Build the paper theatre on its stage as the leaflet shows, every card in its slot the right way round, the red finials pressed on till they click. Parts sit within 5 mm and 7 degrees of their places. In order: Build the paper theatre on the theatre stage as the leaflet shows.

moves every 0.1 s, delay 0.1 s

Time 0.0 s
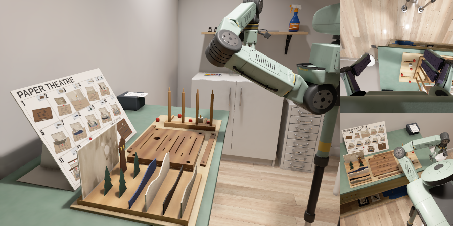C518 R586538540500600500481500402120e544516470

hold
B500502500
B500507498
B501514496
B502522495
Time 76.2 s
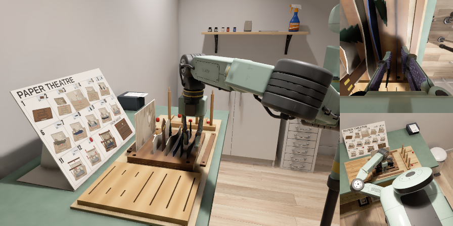C518 R517584447500600502596501473024e555525364

R492466528e477497525
R490467536
R489469542
R489472547499500500500
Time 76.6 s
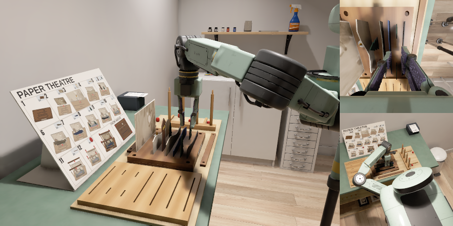C518 R513571461500600502596500473024e546521376

R488476550
R487478550e474499550
R487479549e476504550
R487479550500500501500
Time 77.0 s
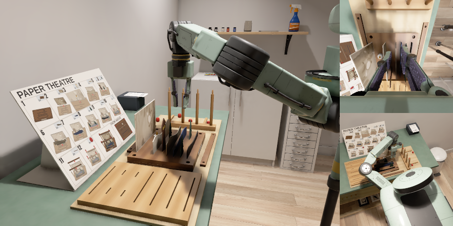C518 R508561481501600501596499473024e535519396

R487479551
R488479549
R487481549500500501500
R488485545
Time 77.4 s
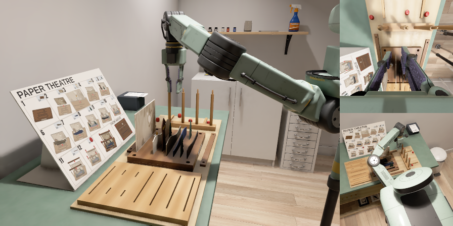C518 R502552501501600500596499473024e531515419

R490495538
R493510526
R495527514
R497543506
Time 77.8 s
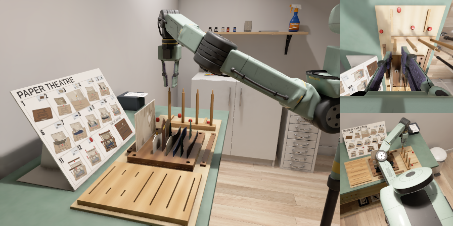C518 R499555513500600500596500473024e530517432

R499547501
R499544500
R499532499
R500523500
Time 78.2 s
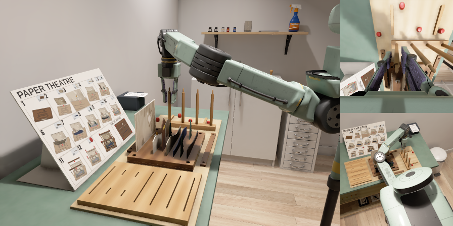C518 R499573514500600500596500473024e527525429

R501512500
R500505500
hold
hold
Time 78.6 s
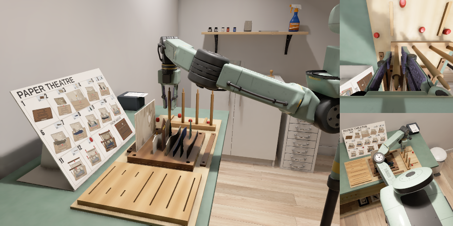C518 R499576514500600500596500473024e526526428

hold
R500500500500500500483
hold
hold
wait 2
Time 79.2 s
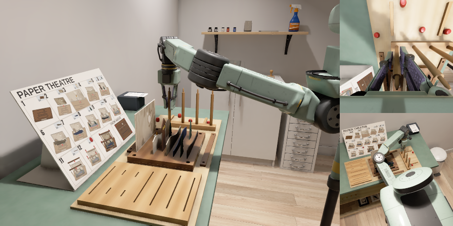C518 R499576514500600500596500473010e526526428

hold
hold
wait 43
R500495500
R500486500
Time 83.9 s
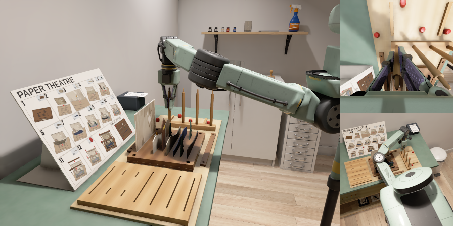C518 R499576514500600500596500473009e526526428

R501476498
R502468495
R500470484
R497480468
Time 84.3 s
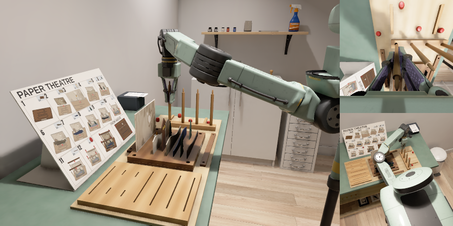C518 R499566512500600501596501473009e528521427

R493488453
R489491447
R486491444
R484492443
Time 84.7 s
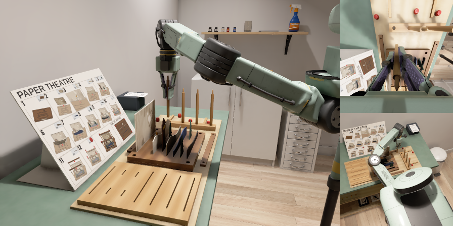C518 R496560493499600501596501473009e531519409

R483492444
R482492444
R481491444
R480491445
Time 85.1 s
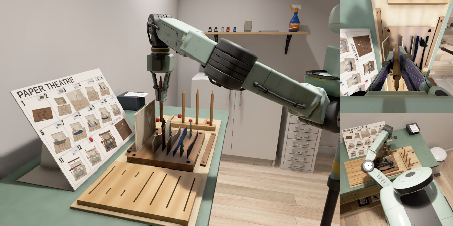C518 R489557469500600501596501473009e536520393

R478492447
R477492448
R474492449
R473493455
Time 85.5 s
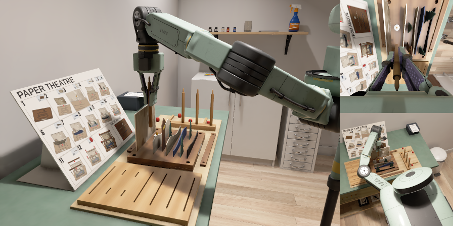C518 R481553447500600501596501473009e541521384

R475499467499500500500
R479510480
R486524491
R493537497
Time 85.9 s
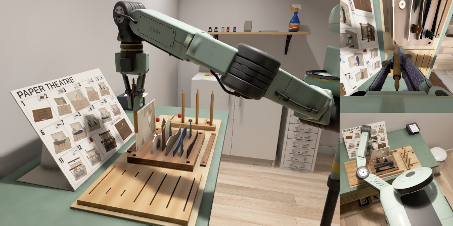C518 R471555434500600500596500473009e540523383

R498537500
R500529500
R500517500
hold
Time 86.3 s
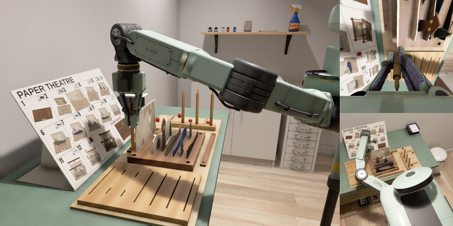C518 R470568434500600500596500473009e539529380

R500501501
hold
hold
hold
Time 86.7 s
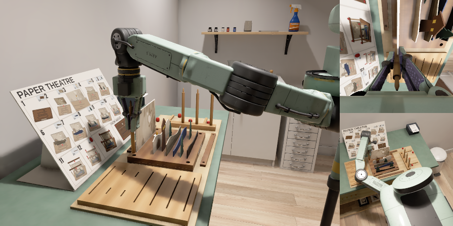C518 R470569434500600500596500473009e539529380

R501504499
R501508499
R500510500
R500510500
R500509500
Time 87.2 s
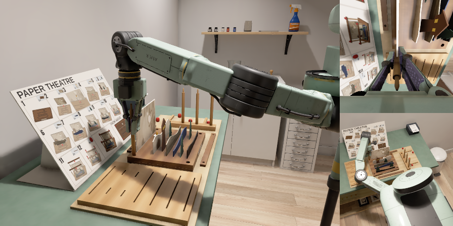C518 R470572434500600500596500473009e539531379

R500507500
R500504500
hold
hold
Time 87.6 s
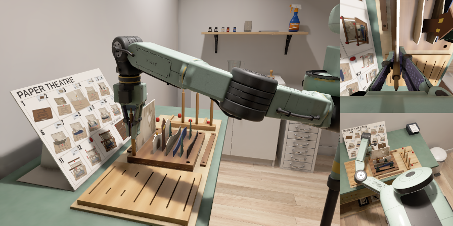C518 R471574434500600500596500473009e539532378

R500501500500500499515
hold
hold
hold
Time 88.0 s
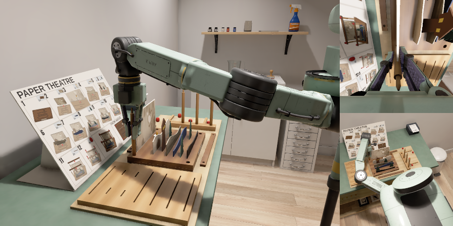C518 R471575434501600500596499473022e539532379

hold
hold
R500495500
R500486500
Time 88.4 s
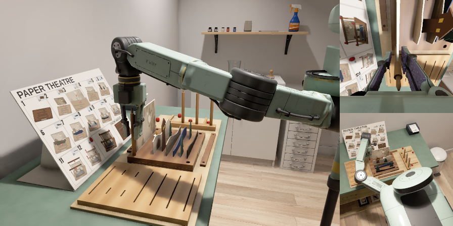C518 R471574434501600500596499473024e539532379

R500473500
R500461500
R500453500
R500448501
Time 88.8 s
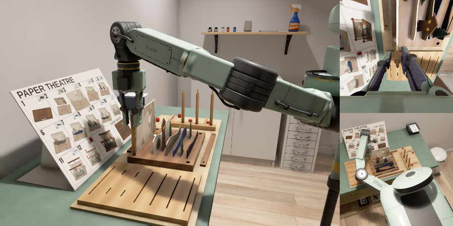C518 R471560434500600500596500473024e540525382

R502454502
R507465507
R516480514
R527493525
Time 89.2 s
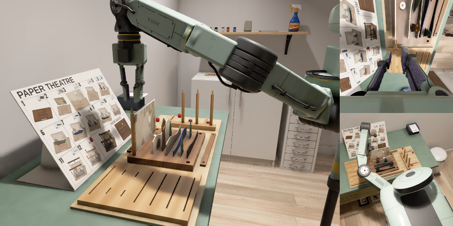C518 R474544437500600500596500473024e540517387

R535500532
R540503536
R542503537
R542503538
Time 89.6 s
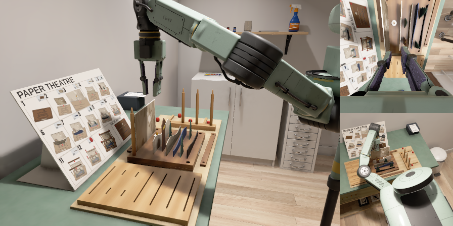C518 R489545451500600499596500473024e542515386

R542504539
R542504539
R542504538
R542503538501500500500
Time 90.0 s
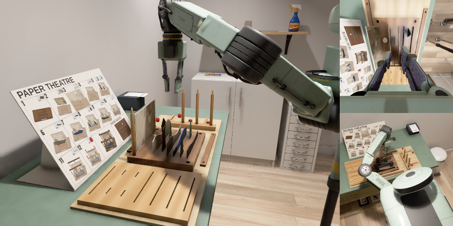C518 R506546468500600499596500473024e542513390

R542503538e493497518
R542503539e488502523
R542504539e489500526
R541504538e488502530
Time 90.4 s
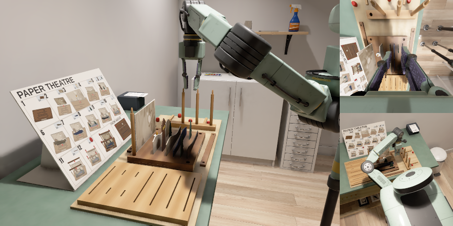C518 R523548484499600500596500473024e538512398

R541504537e487505533
R539504536e491501533
R533508530e496497528
R525516522e495503520
